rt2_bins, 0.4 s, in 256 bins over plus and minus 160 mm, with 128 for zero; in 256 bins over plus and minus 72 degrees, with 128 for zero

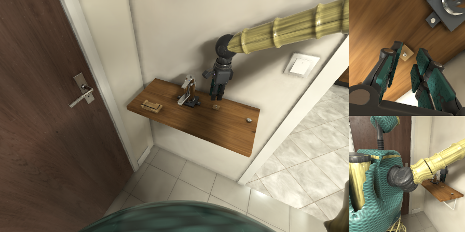R 719 -249 91, -1 0 -100, 100 -5 -1, 26. Base. Head -4 47. Camera 130 -7 586, 68 -5 -73, -7 -100 0

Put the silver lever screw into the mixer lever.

0 127 126 97 128 128 132 195 128 128 128 128 128
